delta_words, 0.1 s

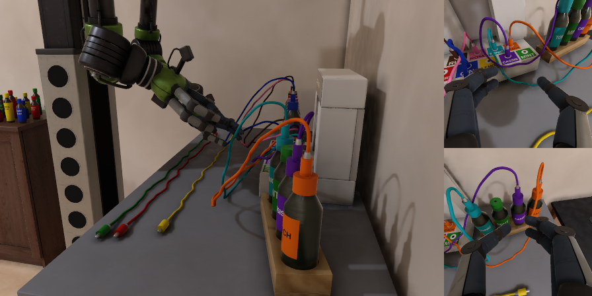R -11 139 639, 79 53 -31, -33 -6 -94, 22, tips 0 -20 145, 12 19 146, -12 19 146. L 26 270 993, 75 40 -52, -60 10 -79, 64, tips 0 41 145, 12 -40 146, -12 -40 146. Base. Camera 396, 0 29 96, 100 0 0

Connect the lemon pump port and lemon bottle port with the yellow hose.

R left 32 up 6 away 13 tipaway 3 tipleft 7 open 1t500499500i500500500m500500500 L left 32 up 6 away 17 tipaway 4 cw 3 tipleft 5i500500500m500500500 B500500500
